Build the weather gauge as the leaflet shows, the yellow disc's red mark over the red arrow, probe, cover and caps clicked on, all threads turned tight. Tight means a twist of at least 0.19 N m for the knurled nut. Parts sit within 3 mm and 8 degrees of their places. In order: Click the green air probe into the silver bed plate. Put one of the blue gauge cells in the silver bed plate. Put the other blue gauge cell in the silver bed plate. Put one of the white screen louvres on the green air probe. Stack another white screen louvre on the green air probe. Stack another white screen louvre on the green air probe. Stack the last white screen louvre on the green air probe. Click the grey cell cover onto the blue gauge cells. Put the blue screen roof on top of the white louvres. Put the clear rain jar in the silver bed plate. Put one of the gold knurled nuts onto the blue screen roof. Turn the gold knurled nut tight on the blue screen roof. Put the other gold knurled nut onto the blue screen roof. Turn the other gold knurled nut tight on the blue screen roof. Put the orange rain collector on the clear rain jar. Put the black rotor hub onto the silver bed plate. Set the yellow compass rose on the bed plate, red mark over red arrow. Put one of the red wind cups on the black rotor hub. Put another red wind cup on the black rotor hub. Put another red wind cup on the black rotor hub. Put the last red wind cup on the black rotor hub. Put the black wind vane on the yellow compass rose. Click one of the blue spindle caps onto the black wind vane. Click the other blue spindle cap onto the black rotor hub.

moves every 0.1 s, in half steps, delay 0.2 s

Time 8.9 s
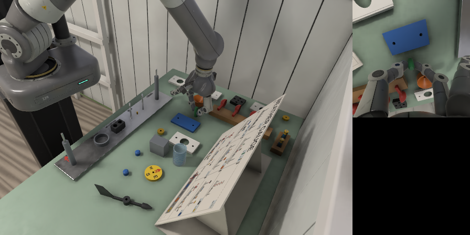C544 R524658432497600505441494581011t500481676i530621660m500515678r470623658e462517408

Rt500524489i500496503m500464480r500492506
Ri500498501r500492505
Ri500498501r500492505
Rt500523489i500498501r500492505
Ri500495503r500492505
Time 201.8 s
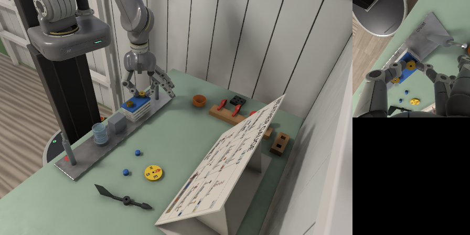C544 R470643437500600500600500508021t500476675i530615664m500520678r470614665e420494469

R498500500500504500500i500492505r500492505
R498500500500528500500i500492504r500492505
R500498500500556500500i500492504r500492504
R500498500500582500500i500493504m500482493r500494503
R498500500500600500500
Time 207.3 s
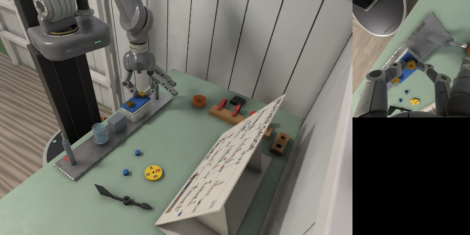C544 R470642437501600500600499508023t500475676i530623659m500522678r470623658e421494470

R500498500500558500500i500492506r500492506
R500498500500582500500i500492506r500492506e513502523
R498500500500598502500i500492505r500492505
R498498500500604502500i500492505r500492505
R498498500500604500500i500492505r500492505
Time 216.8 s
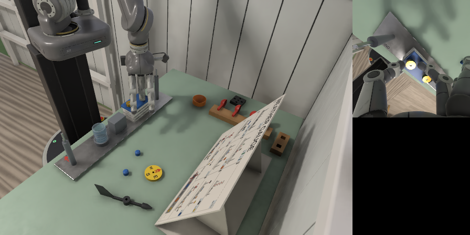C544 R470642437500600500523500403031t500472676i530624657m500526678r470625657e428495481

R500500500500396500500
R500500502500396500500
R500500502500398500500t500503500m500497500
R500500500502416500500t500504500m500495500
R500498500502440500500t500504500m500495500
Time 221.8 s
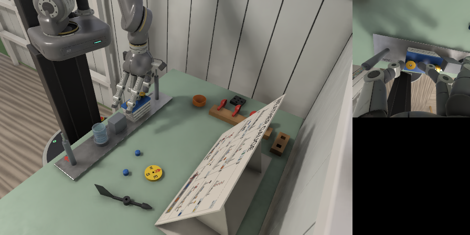C544 R469643437500600500463500407031t500472676i530625657m500526678r470624657e431496485

R500500500500396500500
R500500500500396500500
R500500500500396500500
R500500500500396500500
R500500500502398500500
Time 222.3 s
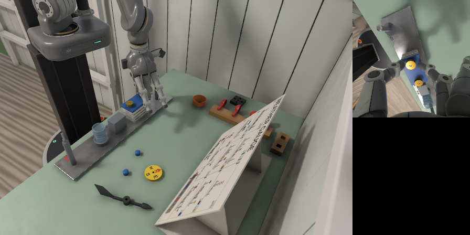C544 R470643437500600500560499420031t500472676i530625657m500526678r470624657e426494478

R500500500500400500500t500503500m500497500
R500500500500416500500t500505500m500495500
R500498502500440500500
R500498500500468500500t500499500m500495500
R500500498500490500500t500499500m500495500
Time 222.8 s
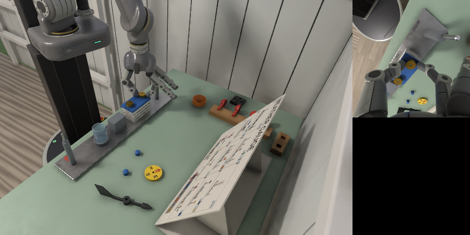C544 R470643437500600500600500498026t500474676i530625657m500523678r470624657e422494472

Rt500504499i500499501m500494498
Rt500510497i500496504m500489495r500496504
R498500500500504500500t500514495i500492507m500484493r500492506
R498500500500530500500t500512496i500491507r500491507
R500500500500562500500t500512496i500492507m500484494r500490507e512500519
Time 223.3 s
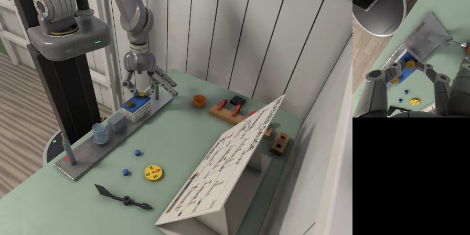C544 R470643437500600500600500507022t500475676i530623659m500520678r470623659e422494471

R500498500500586500500i500492506r500495504
R500498500500600500500i500492505
R500500500500608500500i500492505r500501499
R500500500500612500500i500494504
R500498500500612500500i500493504
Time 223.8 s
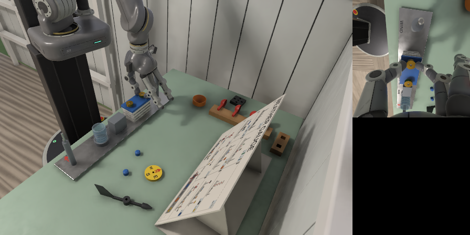C544 R470643437500600500579500439021t500476675i530609669m500520678r470607671e425494475

R500498500500612500500
R500500500498612500500
R500498500498612502500i500497502
R500498500500612500500i500497501r500505497e525510536
R500500500500612500500
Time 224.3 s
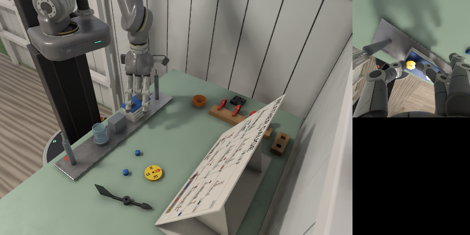C544 R470643437500600499481499402021t500476675i530601674m500520678r470603673e429495482

R500498500500612500500
R500498500500612500500i500497501
R500500500498612500500
R500500500498612502500
R500498502500612502500
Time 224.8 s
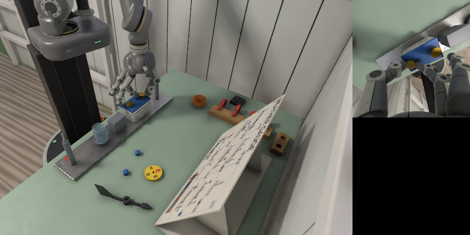C544 R470643437500600500404500473021t500476675i530597675m500520678r470608671e436499492

R500500500500612500500
R500500500500612500500
R500498502500610500500t500509497m500485495
R500498500500592500500t500504499m500494498
R500498500500568500500t500499500m500501500
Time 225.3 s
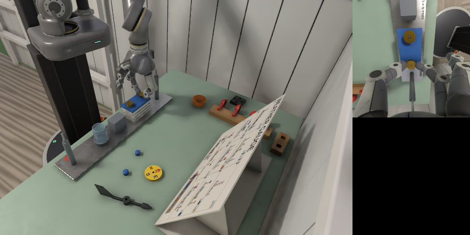C544 R470643437500600501432499573021t500476675i530596676m500520678r470608670e446506505

R498500500500514500500t500498500m500502500
R496502501498454500500t500497500m500503500
R496502501500414500500t500497500
R498500500500394502500
R500500498500386500500
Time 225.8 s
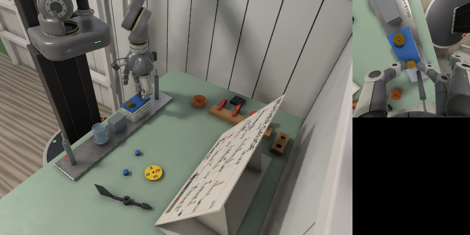C544 R469643437500600500442500582026t500473676i530596676m500523678r470608670e448510510

R500500500500386500500i500502499m500502500r500501499
R498498500500386500500i500515492r500508494
R500498500500386500500i500520489r500511492
R500500498500386500500i500520488m500501500r500510492
R500500498502386500500i500514489
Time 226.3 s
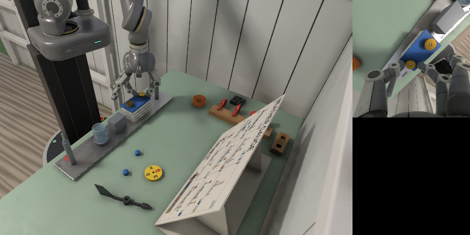C544 R469643437500600500401500485030t500472676i530603672m500526678r470609670e439500496

R500500500500386502500t500499500i500508493r500505496
R500500500495388503500t500502500i500506494m500497500r500511491
R502500502495406503500t500504500m500495500
R500500502496430501500i500507494m500495500
R500500500498462500500t500504500m500495500
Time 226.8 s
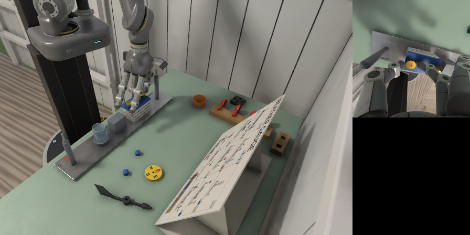C544 R469643437499600497468497405029t500472676i530618663m500525678r470620662e432496486

R500500500500488500500t500499500m500499500
Rt500503499i500502498m500493498r500499500
Rt500508497i500497503m500487495r500496504
Rt500513496i500492506m500480492r500492506
R500500500500506500500t500520492i500492507m500470486r500492506
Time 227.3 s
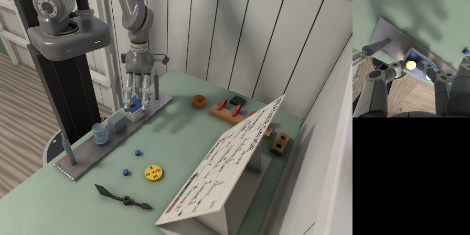C544 R470643437500600495493495400023t500475676i530623658m500522678r470623658e429495484

R500500500500510500500t500523490i500492506m500464481r500492506
R500500500500522500500t500523490i500492506r500492506
R500498500500538500500t500524490i500492505m500463481r500492505
R500498500500550500500i500492505r500492505
R500498500500558500500i500494504r500492505
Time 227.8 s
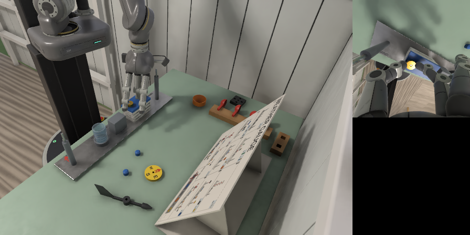C544 R470643437499600496480495402019t500477675i530611668m500520677r470612667e430496485

R500498500498560500500i500493504r500492505
R500498500498558500500r500492505
R498498500500554500500i500497501r500493503
R498498500500552500500i500497501
R500500500500546500500i500497501r500497501
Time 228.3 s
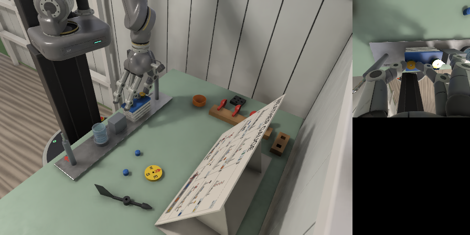C544 R470643437497600496432495427019t500477675i530601674m500520677r470600674e434497490

R500500500500540500500i500496502r500498501
R498498500500534500500i500495502
R500498498500526500500
R501500496500516500500
hold
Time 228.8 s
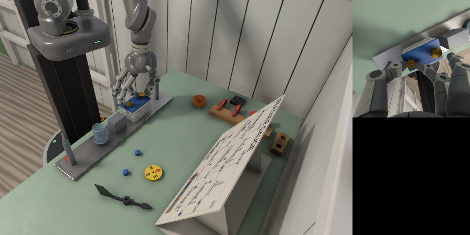C544 R469643438496600498410495457019t500477675i530596676m500520677r470595676e437499493

hold
R500498498t500515495m500477491
Rt500503499m500496499
R500498500t500499500m500501500
Rt500498500m500502500
R500496498t500497500m500503500
R500490498t500500499m500499500
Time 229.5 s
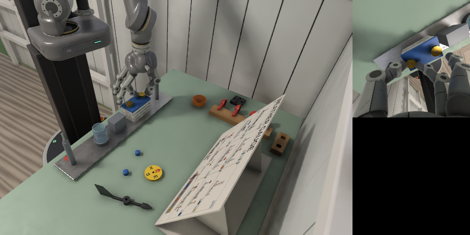C544 R469643438496600498408495461022t500476675i530594676m500521678r470595676e438500494

R508470502t500493500i500507497m500507500r500507497e486492517
R521454507t500485500i500519490m500515500r500517491e481490523
R556460514500502500500t500479501i500520489m500521500r500519489e501502523
R592478520500504500500i500517489r500516489e532522521
R611500524500504500500t500490500i500512490r500513490
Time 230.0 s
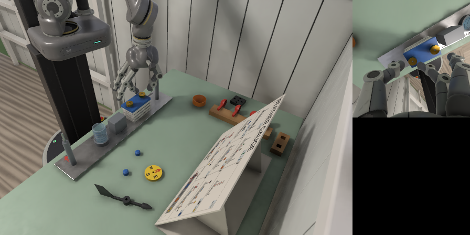C544 R472637438496600498408496461036t500469675i530601673m500528678r470602673e434498497

R613512524500504500500i500510492m500504500r500511492
R611516524500506498500i500507494r500508494
R613518524501506496500
R613522524501504496500i500501499
R608528523501504496500i500504496
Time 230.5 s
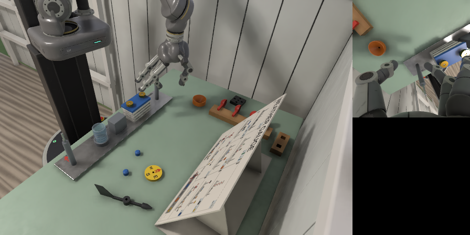C544 R500636444495600498406495466068t500453676i530624658m500544678r470623658e448508503

R588538519i500505496
R565546512500502498500
R536546506
R512542501501500496500i500500499
R500524498
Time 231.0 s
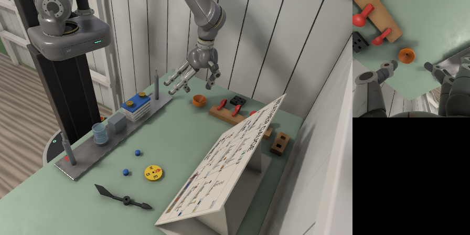C544 R527645450496600499405495470068t500453676i530624657m500545678r470624657e463525504

R498506498
Ri500501500
hold
R500502500
R500510502
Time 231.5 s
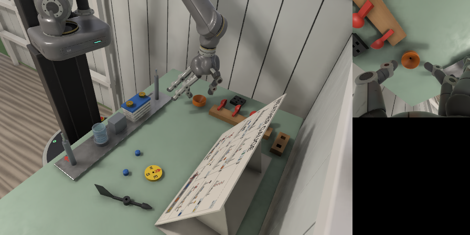C544 R528651450497600499405497470068t500453676i530625656m500545678r470624657e466528503

R499518504
R500526502
R500532500
R500530500
R498522500t500504500m500496500
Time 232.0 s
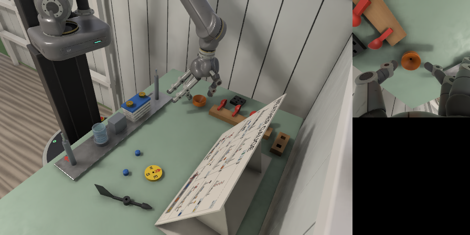C544 R528654451497600499405497469068t500453676i530624657m500545678r470624657e467530503

R498514500t500505500m500495500
R500510500m500495500
Rt500501500m500498500
Rt500507499i500499501m500490498r500499501
Rt500503500i500500499m500496500r500500499
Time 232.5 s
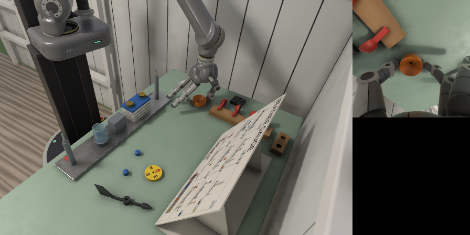C544 R528660451497600499405497469061t500456676i530624657m500541678r470624657e469533503

Rt500505500m500495500
Rt500505500i500501499m500492499r500500499
Rt500515497i500499500m500476493r500499501
Rt500525493i500497503m500462486r500497502
Rt500526492i500493505m500462485r500494505
